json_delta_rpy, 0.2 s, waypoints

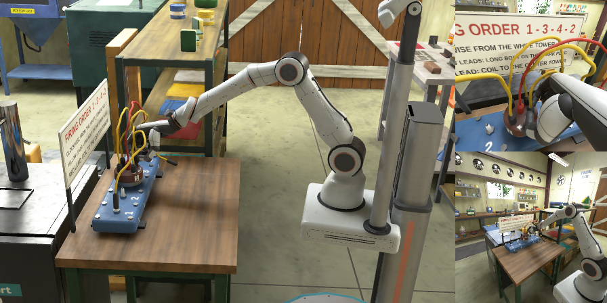R 832 35 153, 27 52 -81, 93 -37 7, 4, tips 26 48 154, 27 83 157, 9 64 89, -15 61 80, -31 60 72. Base. Camera 121 1640 1007, 20 -88 -43, -97 -23 2

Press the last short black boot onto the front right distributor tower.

{"arm": {"position": {"x": 0.2, "y": -0.3, "z": -5.3}, "rotation": {"roll": 0.0, "pitch": 0.2, "yaw": 0.0}, "grip": 0.00, "thumb": {"thumb_x": 1.2, "thumb_y": 17.9, "thumb_z": -7.9}, "index": {"index_x": 2.7, "index_y": -19.0, "index_z": -11.8}, "middle": {"middle_x": 0.0, "middle_y": -0.6, "middle_z": 0.9}, "ring": {"ring_x": -0.4, "ring_y": 0.5, "ring_z": -0.3}, "little": {"little_x": 1.3, "little_y": -0.9, "little_z": 1.4}}, "base": {"forward": 0.5, "left": -0.3, "turn_left": 0.0}}
